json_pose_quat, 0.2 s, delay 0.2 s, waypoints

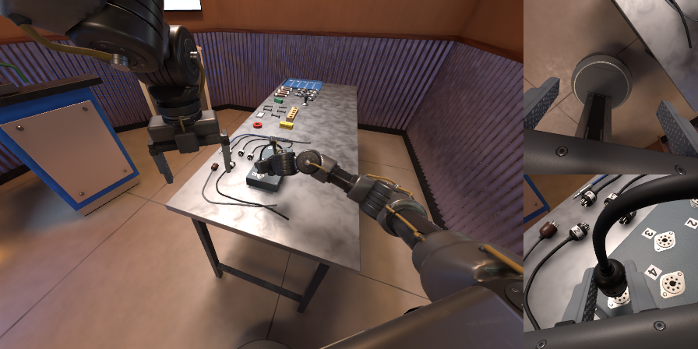R 739 -194 120, 80 19 -57, 23 -97 0, 30. L 454 22 367, 0 0 -100, 0 -100 0, 110. Camera 128 -23 627, 72 -21 -67, -28 -96 0
{"right": {"position": [0.739, -0.194, 0.120], "rotation": [0.054, -0.880, -0.104, -0.460], "gripper": 0.030}, "left": {"position": [0.454, 0.022, 0.367], "rotation": [0.001, -1.000, 0.000, 0.000], "gripper": 0.110}}

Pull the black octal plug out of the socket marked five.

{"right": {"position": [0.741, -0.195, 0.130], "rotation": [0.054, -0.881, -0.103, -0.459], "gripper": 0.000}, "left": {"position": [0.457, 0.021, 0.366], "rotation": [0.001, -1.000, -0.001, 0.001]}}
